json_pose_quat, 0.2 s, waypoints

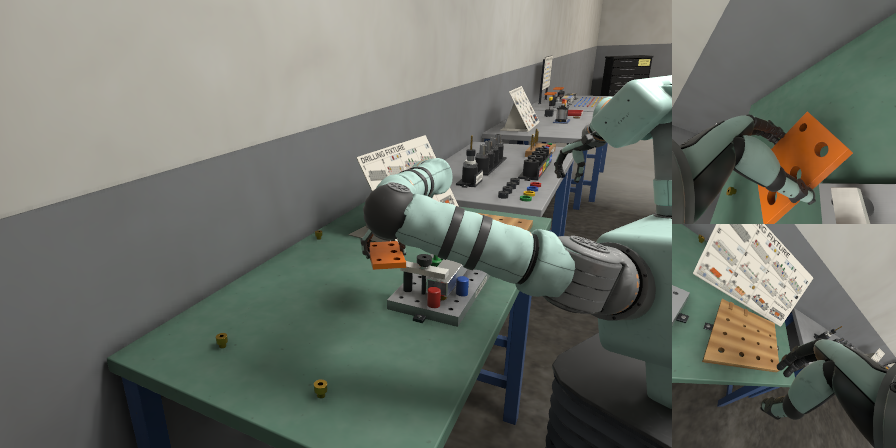R 478 -319 226, 1 0 -100, 98 -18 1, 40, tips 13 13 104, 20 66 105, 5 66 105. L 535 270 138, 1 0 -100, -49 -87 0, 68, tips 13 2 106, 20 -79 105, 6 -79 105. Base. Camera -285 902 589, 80 -49 -34, -53 -84 -4
{"right": {"position": [0.478, -0.319, 0.226], "rotation": [0.002, 0.767, 0.642, 0.001], "gripper": 0.040, "thumb": [0.013, 0.013, 0.104], "index": [0.020, 0.066, 0.105], "middle": [0.005, 0.066, 0.105]}, "left": {"position": [0.535, 0.270, 0.138], "rotation": [0.000, 0.968, -0.252, 0.004], "gripper": 0.068, "thumb": [0.013, 0.002, 0.106], "index": [0.020, -0.079, 0.105], "middle": [0.006, -0.079, 0.105]}, "base": [0.000, 0.000, 0.000]}

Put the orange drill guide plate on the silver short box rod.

{"right": {"position": [0.479, -0.319, 0.227], "rotation": [0.003, 0.767, 0.642, 0.002]}, "left": {"position": [0.533, 0.220, 0.150], "rotation": [0.000, 0.950, -0.311, 0.004], "gripper": 0.053, "thumb": [0.015, -0.039, 0.103], "index": [0.018, -0.056, 0.104], "middle": [0.005, -0.057, 0.101]}}
